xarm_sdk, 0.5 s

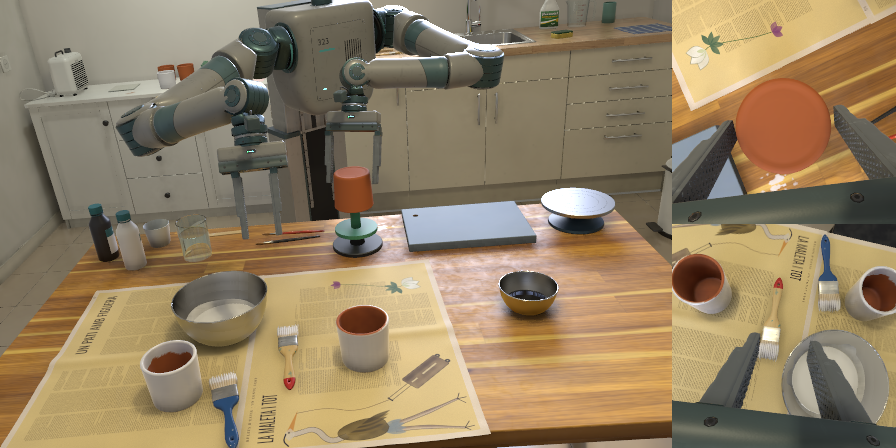R 634 -560 241, 38 -21 -90, -48 -88 0, 52. L 430 -203 190, 24 -29 -93, -77 -63 0, 107. Base. Camera 1591 -987 731, -77 48 -43, 56 82 -9
right.set_servo_cartesian([633.8, -559.6, 240.7, 179.9, -25.6, -28.5])
right.set_gripper_position(345)
left.set_servo_cartesian([430.2, -203.0, 189.6, 179.9, -21.9, -50.7])
left.set_gripper_position(708)
base.move(0.0, 0.0, 0.0)

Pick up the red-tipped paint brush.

right.set_servo_cartesian([670.4, -560.2, 146.2, 179.8, -4.5, -28.4])
left.set_servo_cartesian([423.4, -192.6, 225.8, 179.9, -20.3, -51.3])
left.set_gripper_position(850)
base.move(-0.1, 0.2, 0.0)
